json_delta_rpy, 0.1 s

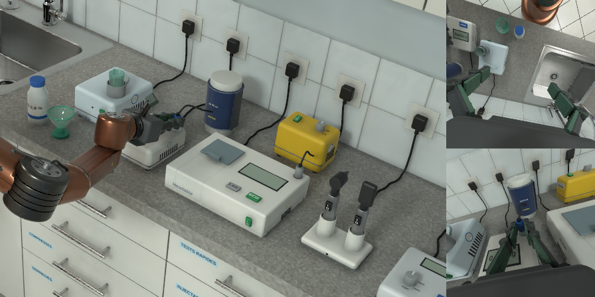R 650 -515 106, 95 0 -32, 0 -100 0, 19. L 640 -108 381, 0 0 -100, 0 100 0, 138. Camera -728 -1484 1160, 72 42 -56, 57 -82 12

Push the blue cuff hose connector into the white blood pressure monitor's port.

{"right": {"position": {"x": -0.3, "y": 0.3, "z": -2.7}, "rotation": {"roll": 0.0, "pitch": -0.9, "yaw": 0.0}, "grip": 0.00}}
